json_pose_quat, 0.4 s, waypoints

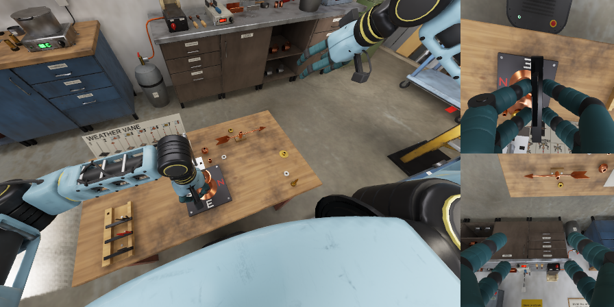R 454 -399 552, 62 0 -79, 0 100 0, 65, tips 19 -41 131, 19 41 131, -19 40 131, -19 -40 131. L 311 28 295, 0 1 -100, -16 99 1, 5, tips 19 11 131, 19 -11 131, -19 -11 131, -19 11 131. Base. Camera 118 -26 783, 51 -18 -84, -34 -94 0
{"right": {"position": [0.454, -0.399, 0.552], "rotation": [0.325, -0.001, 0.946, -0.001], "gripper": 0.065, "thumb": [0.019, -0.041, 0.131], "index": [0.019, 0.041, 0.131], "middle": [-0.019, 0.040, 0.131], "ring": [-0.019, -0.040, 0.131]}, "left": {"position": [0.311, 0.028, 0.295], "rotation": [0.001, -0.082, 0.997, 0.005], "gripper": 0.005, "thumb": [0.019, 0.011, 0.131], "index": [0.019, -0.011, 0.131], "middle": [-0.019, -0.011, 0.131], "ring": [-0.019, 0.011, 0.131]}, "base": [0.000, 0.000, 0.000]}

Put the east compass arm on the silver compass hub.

{"right": {"rotation": [0.326, -0.001, 0.946, -0.001], "index": [0.019, 0.041, 0.130]}, "left": {"position": [0.351, 0.002, 0.297], "rotation": [0.000, -0.009, 1.000, 0.000], "gripper": 0.000, "thumb": [0.019, -0.009, 0.121], "index": [0.019, 0.020, 0.112], "middle": [-0.019, 0.018, 0.113], "ring": [-0.019, -0.018, 0.113]}, "base": [0.000, 0.000, -0.001]}
